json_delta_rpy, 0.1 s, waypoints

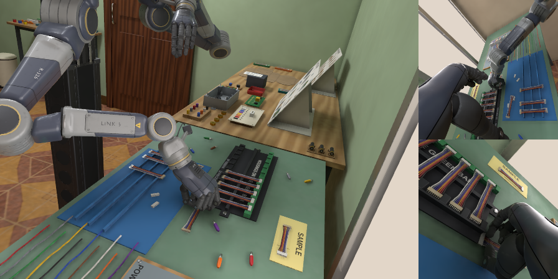R 468 -237 -3, 2 0 -100, 100 -3 2, 3, tips 12 33 107, 19 59 109, 7 45 63, -10 43 56, -22 42 51. L 249 39 319, 10 -24 -97, -37 89 -26, 96, tips 15 12 123, 21 -106 124, 4 -106 125, -13 -107 122, -28 -104 102. Base. Camera 632 -816 490, -24 87 -44, 94 33 12

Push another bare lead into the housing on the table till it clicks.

{"right": {"position": {"x": -1.1, "y": -0.1, "z": -0.7}, "rotation": {"roll": -0.3, "pitch": 0.1, "yaw": 0.3}, "grip": 0.00, "thumb": {"thumb_x": 8.9, "thumb_y": 21.7, "thumb_z": -13.6}, "index": {"index_x": 3.4, "index_y": -19.4, "index_z": -13.3}, "middle": {"middle_x": 0.0, "middle_y": -0.4, "middle_z": 0.0}, "ring": {"ring_x": -0.1, "ring_y": 0.2, "ring_z": -0.1}, "little": {"little_x": 0.4, "little_y": 0.0, "little_z": -0.1}}, "left": {"position": {"x": -0.5, "y": 0.6, "z": -0.2}}, "base": {"forward": 0.0, "left": -0.1, "turn_left": 0.0}}
